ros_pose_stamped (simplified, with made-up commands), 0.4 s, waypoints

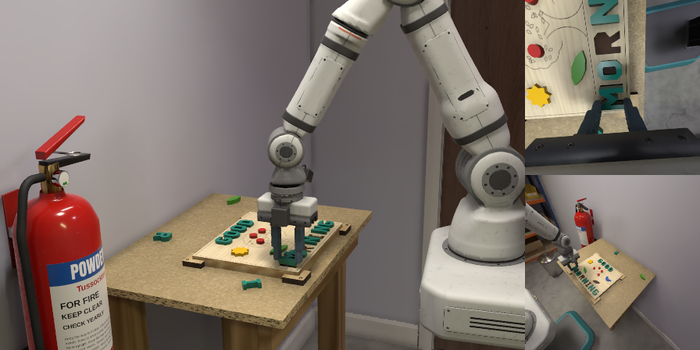R 436 102 43, 0 0 -100, -99 10 0, 35. Base. Camera 92 1282 579, 30 -91 -29, -95 -31 -3
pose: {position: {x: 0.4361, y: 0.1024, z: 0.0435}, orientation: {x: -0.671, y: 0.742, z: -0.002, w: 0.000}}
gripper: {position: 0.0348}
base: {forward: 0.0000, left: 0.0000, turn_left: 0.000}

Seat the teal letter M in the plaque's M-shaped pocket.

pose: {position: {x: 0.4357, y: 0.1030, z: 0.0340}, orientation: {x: -0.669, y: 0.743, z: -0.002, w: 0.000}}
gripper: {position: 0.0013}
base: {forward: -0.0002, left: 0.0000, turn_left: 0.000}
